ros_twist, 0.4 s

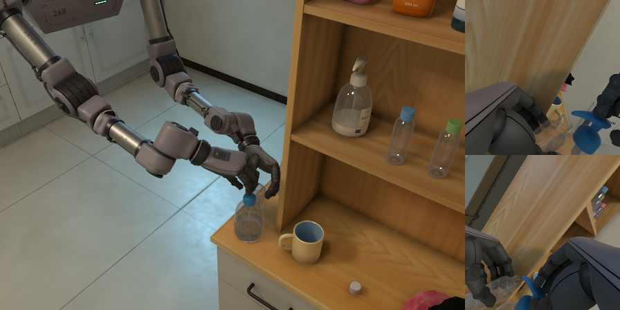R 675 107 1076, 25 28 -93, 67 64 38, 14, tips 15 32 124, 22 61 125, 5 61 126, -12 62 122, -31 63 109. L 667 168 1008, 52 -70 -49, -81 -59 -2, 33, tips 15 -21 124, 22 -69 125, 5 -69 125, -13 -68 122, -32 -65 110. Base. Camera 1302 -435 1837, -61 49 -63, 63 78 0

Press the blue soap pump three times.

right_twist: {linear: {x: 0.005, y: 0.002, z: 0.042}, angular: {x: 0.00, y: 0.00, z: 0.00}}
right_gripper: {position: 0.014}
right_thumb: {thumb_x: 0.000, thumb_y: 0.000, thumb_z: 0.000}
right_index: {index_x: 0.000, index_y: 0.000, index_z: 0.000}
right_middle: {middle_x: 0.000, middle_y: 0.000, middle_z: 0.000}
right_ring: {ring_x: 0.000, ring_y: 0.000, ring_z: 0.000}
right_little: {little_x: 0.000, little_y: 0.000, little_z: 0.000}
left_twist: {linear: {x: 0.000, y: 0.000, z: 0.000}, angular: {x: 0.00, y: 0.00, z: 0.00}}
left_gripper: {position: 0.018}
left_thumb: {thumb_x: 0.000, thumb_y: 0.000, thumb_z: 0.000}
left_index: {index_x: 0.000, index_y: 0.000, index_z: 0.000}
left_middle: {middle_x: 0.000, middle_y: 0.000, middle_z: 0.000}
left_ring: {ring_x: 0.000, ring_y: 0.000, ring_z: 0.000}
left_little: {little_x: 0.000, little_y: 0.000, little_z: 0.000}
cmd_vel: {linear: {x: 0.000, y: 0.000}, angular: {z: 0.000}}
